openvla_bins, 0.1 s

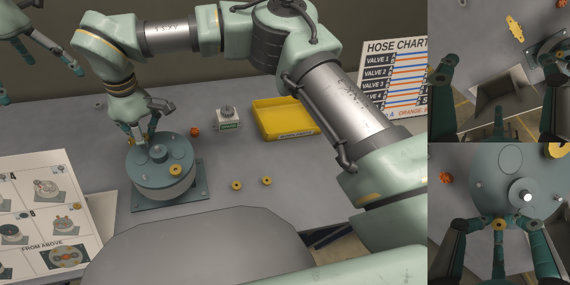R -177 -15 526, 0 61 79, -69 57 -44, 22, tips 0 -19 146, 16 9 146, -16 9 145. L -378 -146 450, 0 61 79, 98 -14 11, 142, tips 0 82 147, 71 -41 147, -71 -41 147. Camera 576, 0 -61 -79

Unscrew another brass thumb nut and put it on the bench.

128 128 128 128 102 95 12 128 128 128 128 128 128 128 128 128 128 128 128 128 128 128 255 128 128 128 128 128 128 128 128 128
